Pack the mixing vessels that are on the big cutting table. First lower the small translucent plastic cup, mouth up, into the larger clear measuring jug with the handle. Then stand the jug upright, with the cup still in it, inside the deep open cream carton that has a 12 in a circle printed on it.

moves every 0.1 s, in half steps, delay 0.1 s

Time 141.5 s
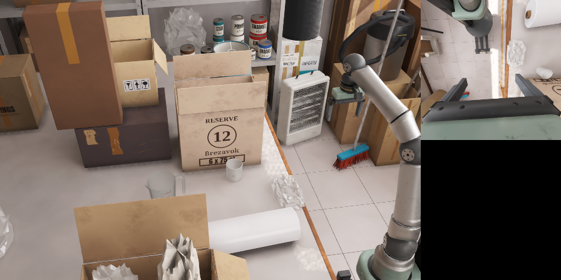C538 R620743590500600501402501483110e662732525

hold
R500496500
R500488500e500488500
R500476500e501472498
R500464500e501462498
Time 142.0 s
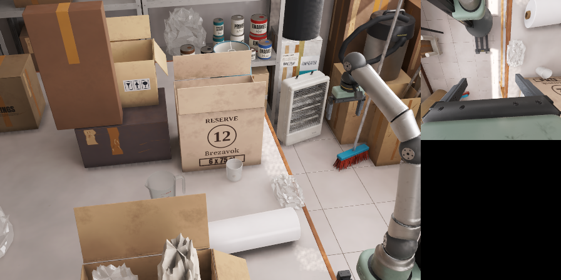C538 R620741590500600501402501483110e662731525

R500456500e499460502
R500448500e494460503
R500448500e495458502
R500456500e500456500
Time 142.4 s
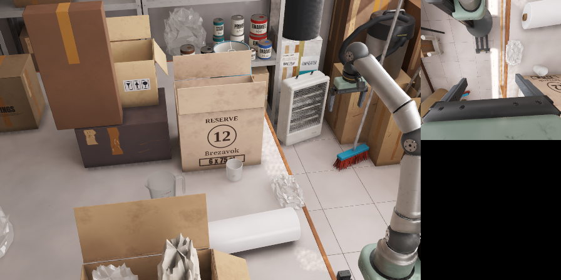C538 R620730590500600502402501483110e662722526

R500456500e501458498
R500456500e500458500
R500458500e502458501
R502456501e500458500
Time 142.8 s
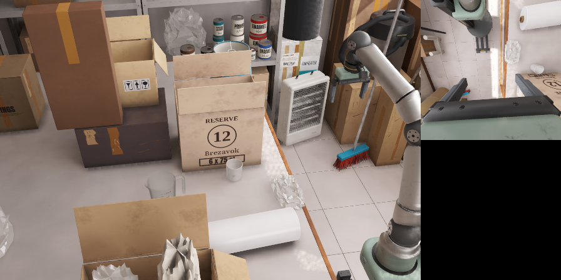C538 R620721590500600502402501483110e662712526

R500456500e500458500
R498456499e500458500
R500456500e500458500
R500456500e500458500
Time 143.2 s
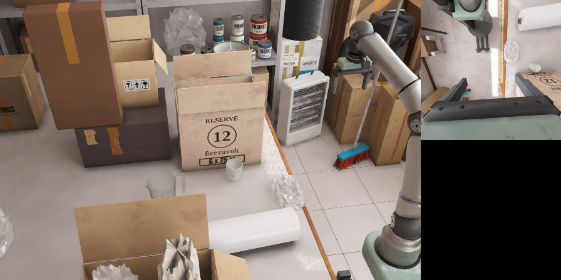C538 R620711590500600502401501483110e662703526

R500458500e502458501
R500460500e504458502
R500468500e503458495
R500480500e502468492
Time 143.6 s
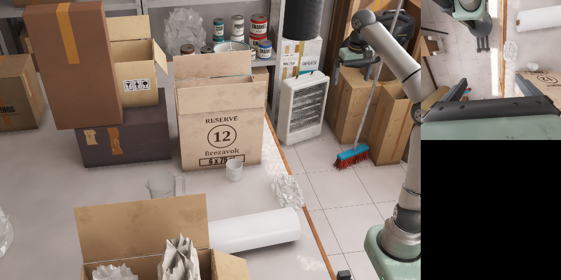C538 R620702590500600501401501483110e662693526

Re500486496
hold
hold
hold
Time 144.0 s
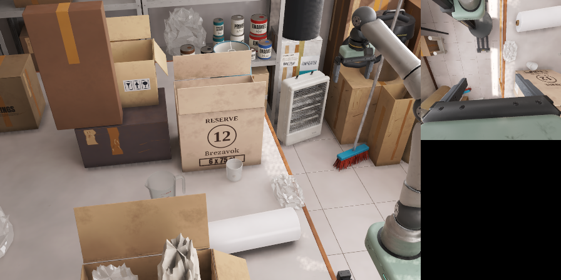C538 R620700590500600501402501483110e662689525

hold
B500497500
B500489500
B500477500
B500465500
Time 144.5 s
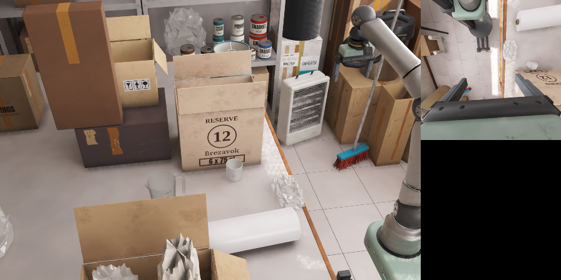C538 R619700593500600502402501483110e662689527

B501455500
B501447499
B500441499
B500437500
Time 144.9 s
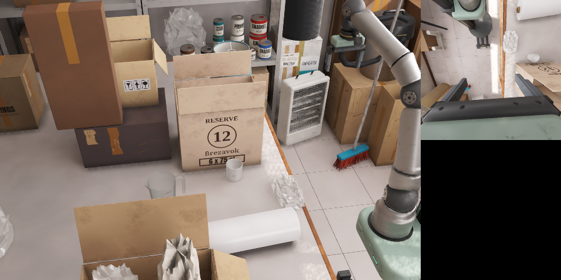C538 R617700614500600502401501483110e659689545

B501436500
B501437499
B500441499
B500447500
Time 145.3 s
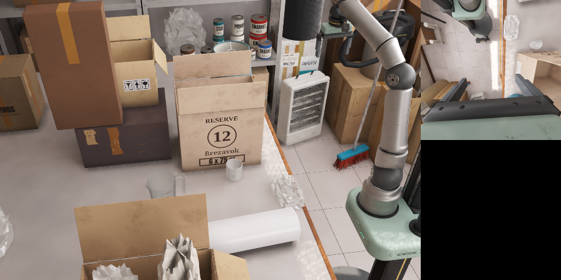C538 R613700642500600501401501483110e656689573

B501455500
B501465500
hold
hold
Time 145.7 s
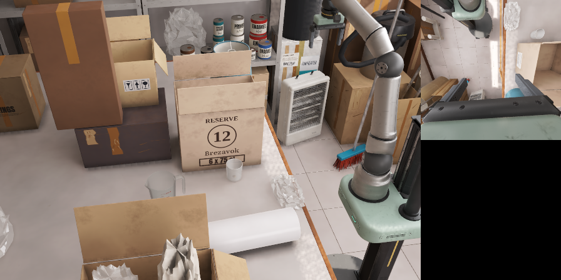C538 R611700660500600501401501483110e653689594

hold
hold
hold
hold
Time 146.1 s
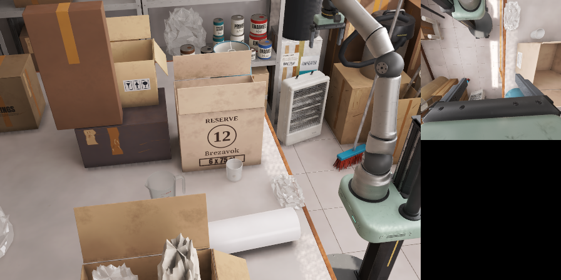C538 R611700659500600501401501483110e653689594

hold
hold
hold
hold
R481510485501508503460
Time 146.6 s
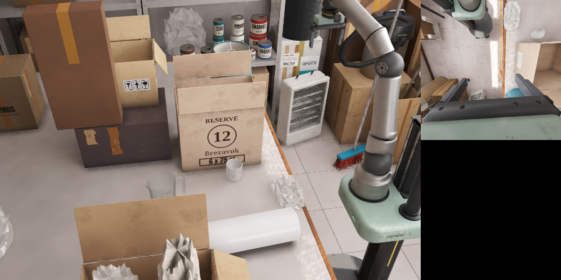C538 R611700659500600501401501483110e653689594

R458520469500516504460
R433530451501524507460
R417540443502530510460
R408544433501534512500
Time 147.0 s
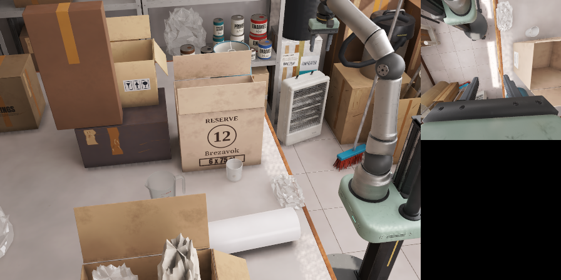C538 R602704653497600502400498494049e652687588

R407544433500536513500
R406544434498536512500
R405544432498536512500
R405544432498536512500
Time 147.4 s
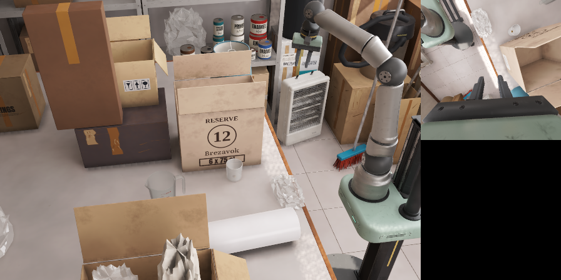C538 R582714639489599503403489521030e649686577

R405544432495536513500
R406544434495534513500
R406544434495534513500
R405542432495534513500
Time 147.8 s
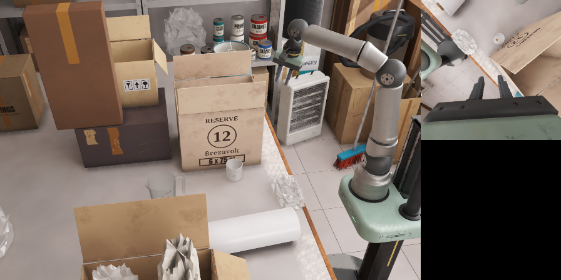C538 R561724624482598505413481546030e647686576

R405544432493534514500e483506550
R406544434493534514500
R407542437493536514500
R402544432490534515500
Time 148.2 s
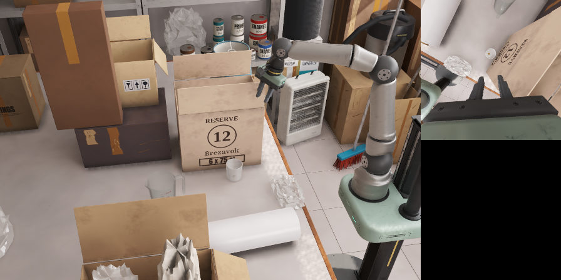C538 R540734609474596506431476568030e643688585

R403546435490534515500
R403548440490534515500
R401552443490534515500
R402556450488534514500
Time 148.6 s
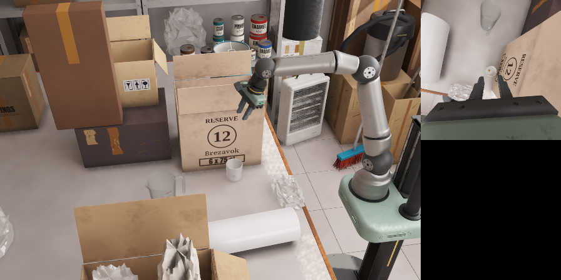C538 R519744594465594507454476585030e629692593

R402558455488532514500e415540507
R401564461488532514500e415544503
R400568467488532514500e414546495
R400572474487532516500e417550490
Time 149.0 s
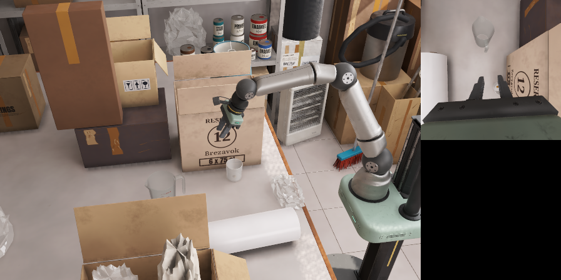C538 R497757584458590508479481596030e611701595

R403574483487530516500
R403578492486530513500
R403582499486528513500
R407586510486526513500
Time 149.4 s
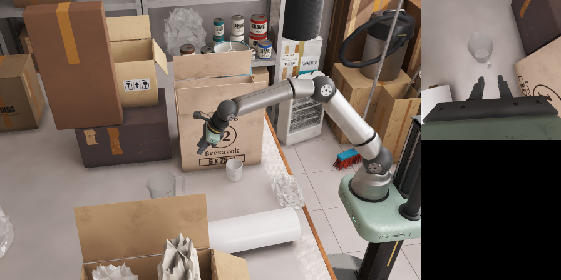C538 R476773579451587510503491600030e592713591

R412584517488526514500
R421580521489522512500
R434572522490518511500
R454552523494512508500
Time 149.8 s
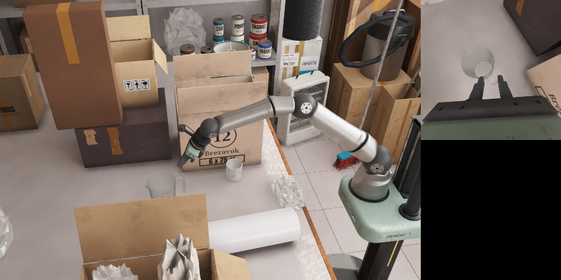C538 R457792580446583511522502598030e577730588

R472532519497508505500
R485516512
R492510507499502502500
R495506504
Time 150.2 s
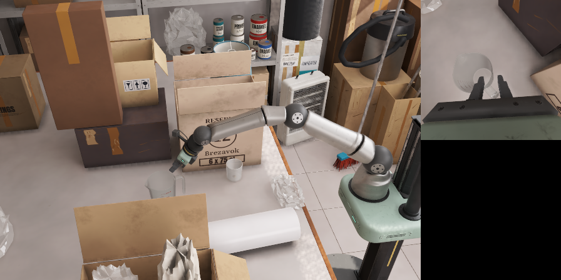C538 R450800584443581511529507596030e572738587

hold
hold
R500500500
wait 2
R486518504
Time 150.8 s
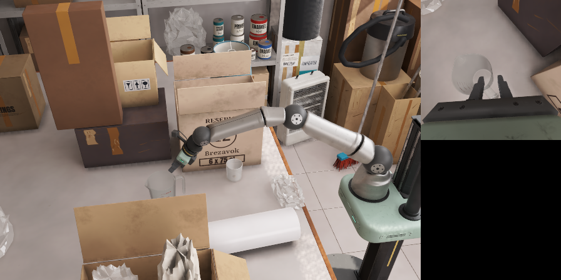C538 R449801584443581511529507595030e572739587

R473536508
R468546510
R470542509
R474536507
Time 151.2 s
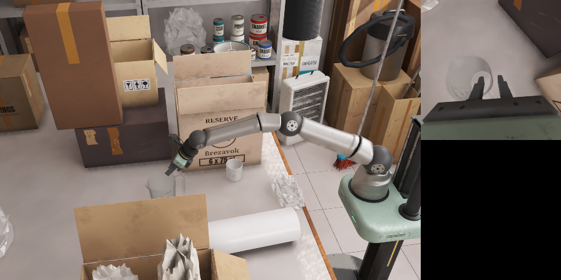C538 R444807586443581511529507595030e567748586

R479528505
R489512503
R497502501
hold
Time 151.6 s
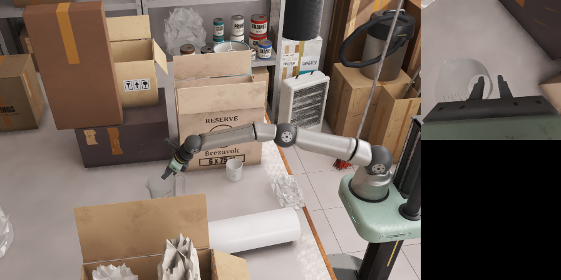C538 R440813587443581511529507595030e564758583

hold
R500500500500500500476
R500500500
hold
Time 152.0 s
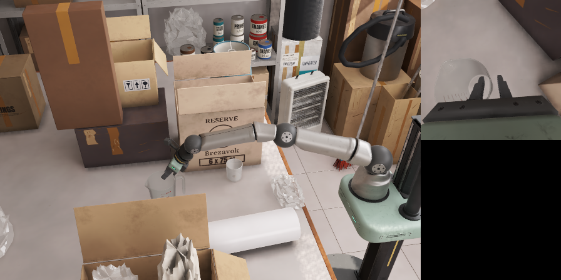C538 R440813587443581511529507595015e564758583

hold
hold
R500500500500500500497
R500500500500500500504
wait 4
R512486499501498498505
R527468501501494498500
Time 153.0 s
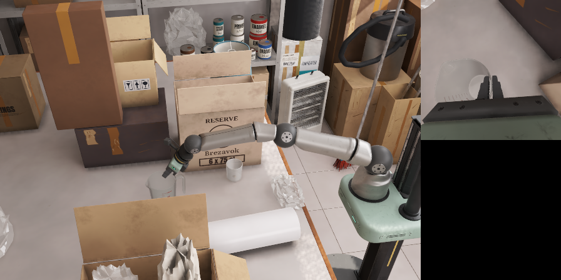C538 R440813587443581511529507595006e564758583

R550454499500488500500e541408551
R573452498498482499500
R598462498499476497500
R617474496499472497500
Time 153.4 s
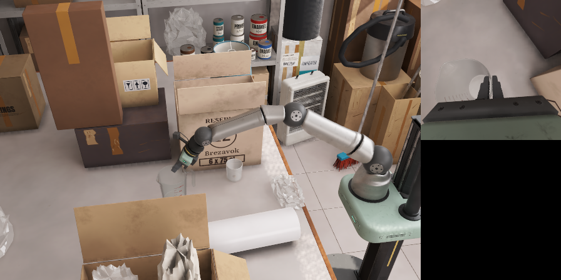C538 R453804586443582506518506598006e572740592

R626488497498472499500
R626498497498472499500
R610516497500474500500e572452552
R585534497499476502500e551478545
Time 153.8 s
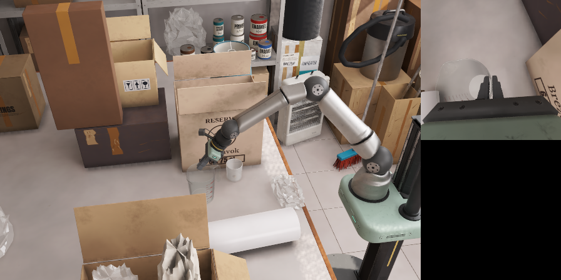C538 R480802586443582494497506600006e593718604

R551540498497484501500e523496530
R523538499498492499500e502508517
R507532499500496500500
R502526501500498500500
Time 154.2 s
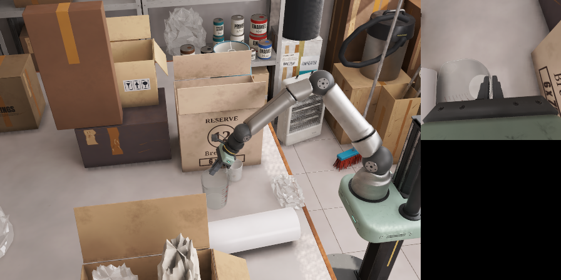C538 R490810585443581487487506599006e599716611

R500510500
hold
hold
hold
R500502500500500500524
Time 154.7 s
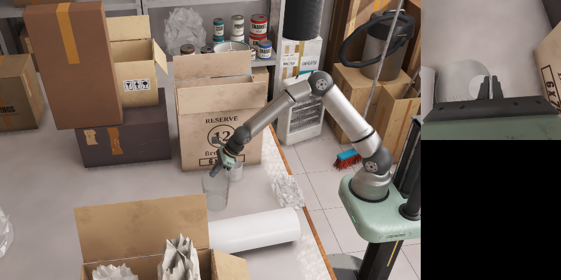C538 R490812585443581487487507599006e598717611

hold
hold
hold
R502492501
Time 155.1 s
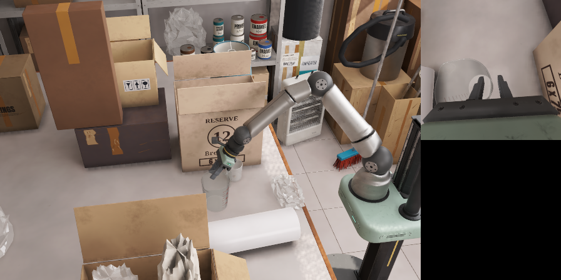C538 R490813585444582487487507599030e598717611

R505474503
R512454504
R516440504
R527434512504500493500
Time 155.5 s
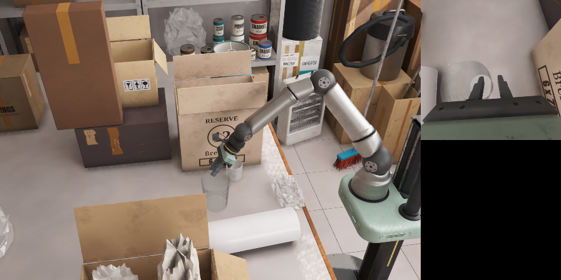C538 R491807586443581487487506599030e601715611

R545432531512500481500
R563464547518498471500
R580524558521496461500e516496508
R580564558517496459500e498510517
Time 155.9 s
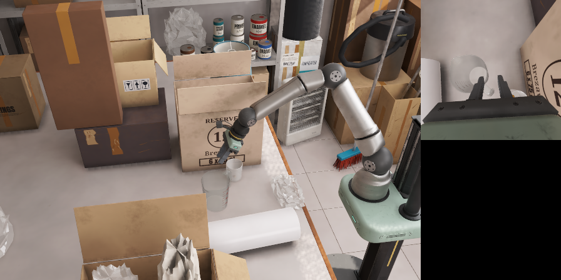C538 R501795592454589494487500599030e610708611

R572570552512496465500e492514519
R557556537507496474500e494514515
R540538523505498482500e494510511
R522522514503500490500e496506507
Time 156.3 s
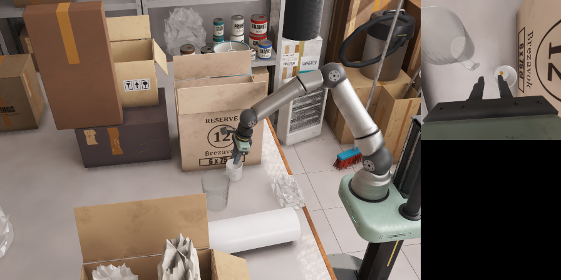C538 R517808602478598501483495598030e610711615

R511512508501500494500e498504504
R507508504
R504504502
hold
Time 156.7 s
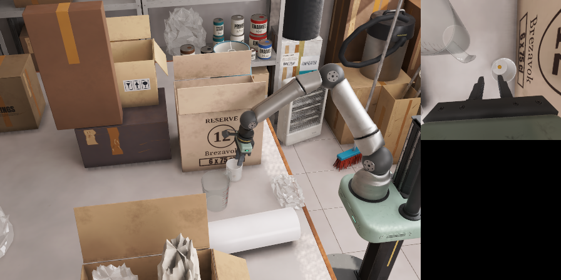C538 R520811605483599502482495598030e609712616

hold
hold
R497522501
R496542503
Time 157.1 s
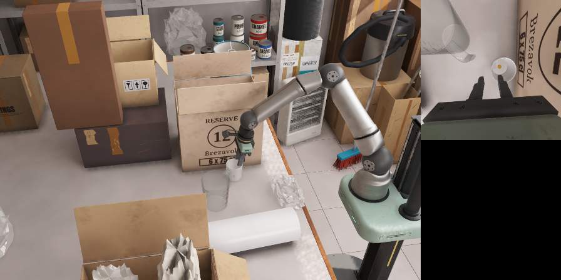C538 R520812605483599502482495598030e609712616

R494552503501498498500
R495550502
R495544502
R496534503
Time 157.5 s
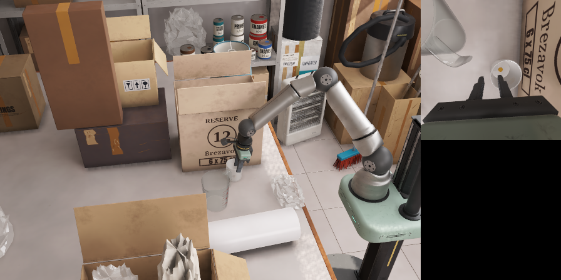C538 R519823605484599502481495598030e604716617

R499518502
hold
hold
hold
R500500500500500500476
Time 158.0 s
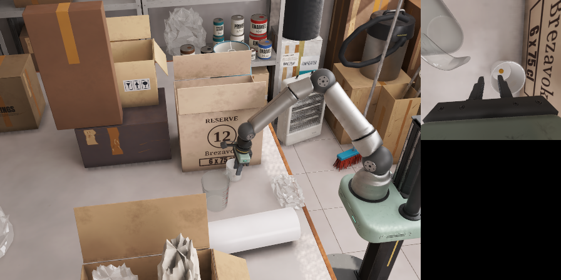C538 R519826606484599503481494598030e602718618

hold
hold
hold
hold
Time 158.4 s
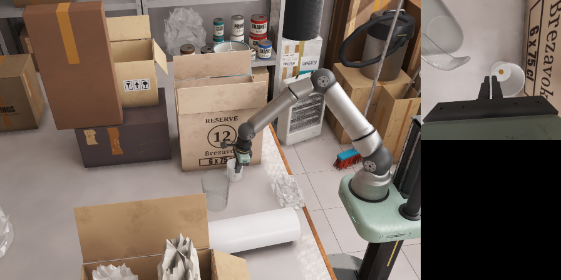C538 R519826606484599503481494598005e602718618

R500500500500500500497
hold
hold
R498482499499500502507
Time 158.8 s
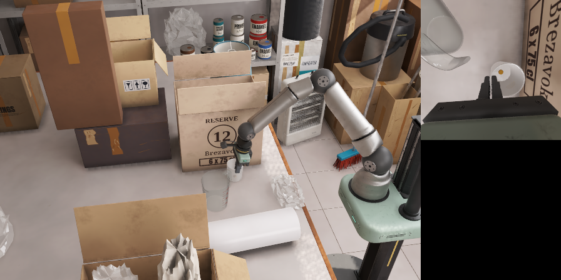C538 R519826606484599503481494598004e602718618

R498458499499502502500
R495432497501502503500e525476495
R488412493500502504500
R477400488499502506500
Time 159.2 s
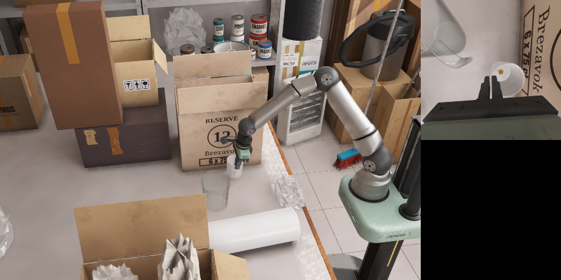C538 R518818605483598503482494598004e606715617

R467396478499502506500
R452402468499504506500
R440414459499504506500
R437432440500504509500e470504471
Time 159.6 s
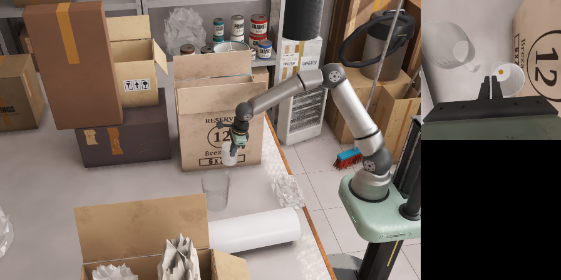C538 R511796601478598502485494599004e609709611

R443450420499504511500e467506464
R461470402499504511500e473498456
R479488394500504509500e480492453
R492500403499504506500
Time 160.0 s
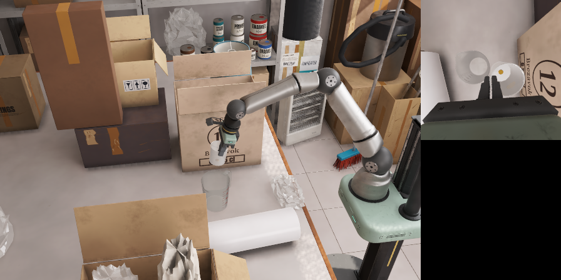C538 R499784584472596502488494599004e602710603

R500508423499502506500
R503508447
R503506468499500502500
R502504483
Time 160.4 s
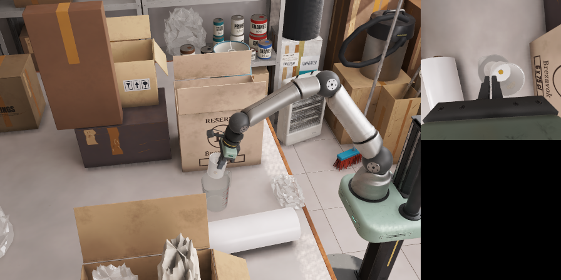C538 R498785566468595503490494599004e600708596

R501502489
hold
R501500498
hold
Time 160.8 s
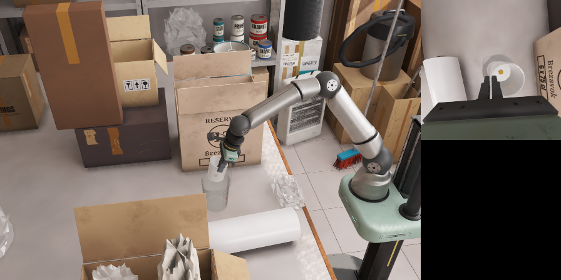C538 R499786564468595502490494599004e599708594

R500500500
hold
hold
R497524501502500496500
R495552502502502492500
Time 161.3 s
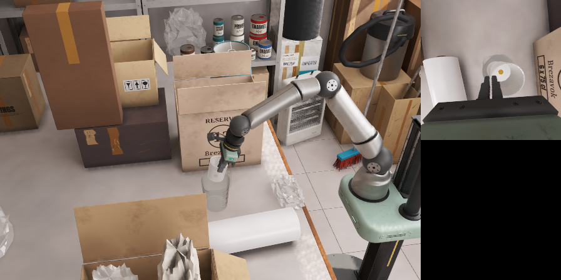C538 R499786564468595502490494599004e599708594

R490570502501502489500
R491574504499500488500e457544509
R491578504501500489500e457546509
R492580502501500489500
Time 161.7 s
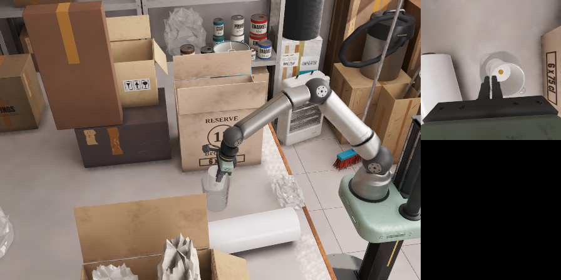C538 R497802564476597503491495599004e591715595

R496578500500500491500
R497576501501500494500
R497562501
R498546499499500497500
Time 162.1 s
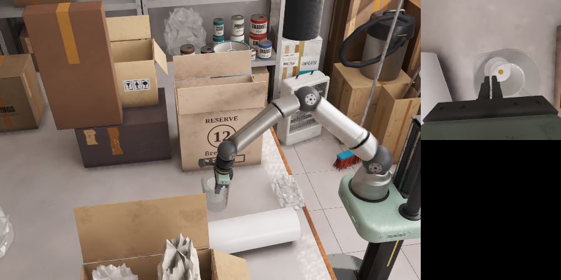C538 R496819565482598504490494599004e583724595

R500532500499500497500
R498524499
R500512500
R500502500
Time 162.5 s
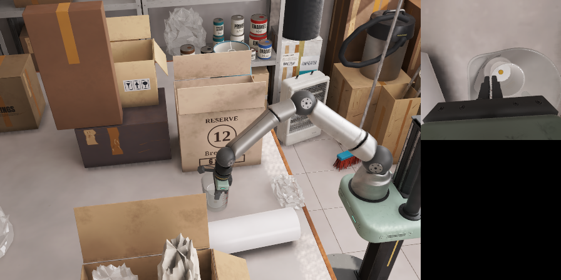C538 R495825564483599504490495599005e580728595

hold
hold
R500502500500500500510
R500502500500500500506
hold
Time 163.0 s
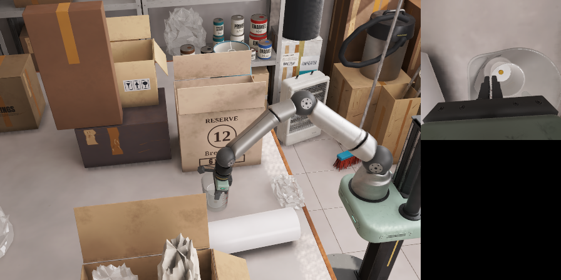C538 R495825564483599504490495599013e580728595

hold
R500490500
R499474502
R499456502500500504500e517480507
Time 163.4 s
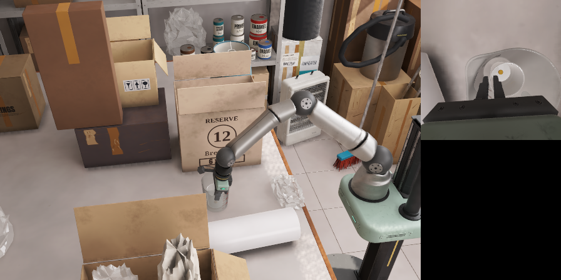C538 R495825564483599504490495599010e580728595

R499440502499500506500e525472509
R501422503501500507500e532462503
R502406496502500510500
R503414486502498501500
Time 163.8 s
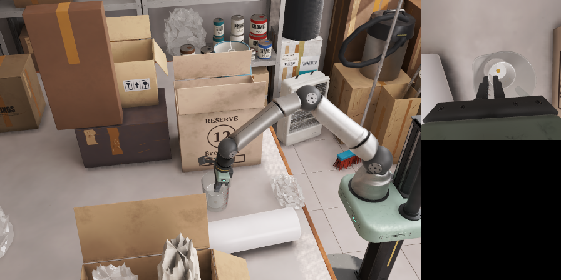C538 R495812565479598504490494599010e585722596

R505438469503498481500
R504466463505498473500
R503482472502498479500
R506490485501498485500
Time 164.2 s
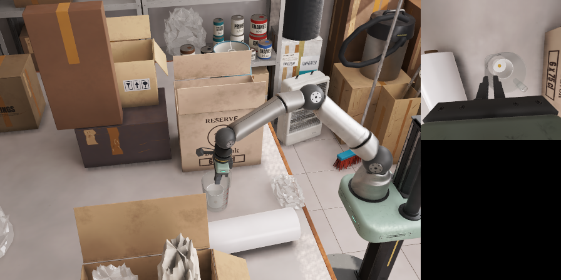C538 R496798559488599506488493599010e585720590

R502496492
R500500496502500496500
R501498498
R499500497501500498500
